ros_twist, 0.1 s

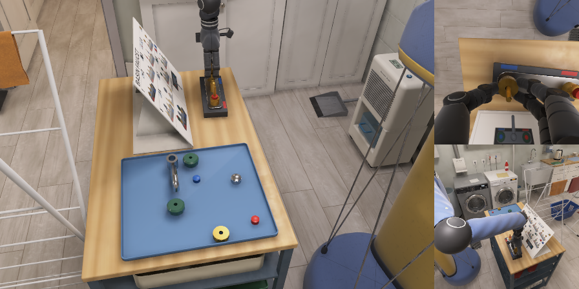R 496 -679 74, 0 0 -100, 20 98 0, 29, tips 0 -26 176, 15 27 177, -15 24 178. Camera 881 475 837, -24 -68 -69, -94 34 0

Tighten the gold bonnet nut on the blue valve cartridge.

twist: {linear: {x: 0.000, y: 0.000, z: 0.000}, angular: {x: -0.01, y: 0.00, z: -1.80}}
gripper: {position: 0.014}
thumb: {thumb_x: 0.000, thumb_y: 0.000, thumb_z: 0.000}
index: {index_x: 0.000, index_y: 0.000, index_z: 0.000}
middle: {middle_x: 0.000, middle_y: 0.000, middle_z: 0.000}
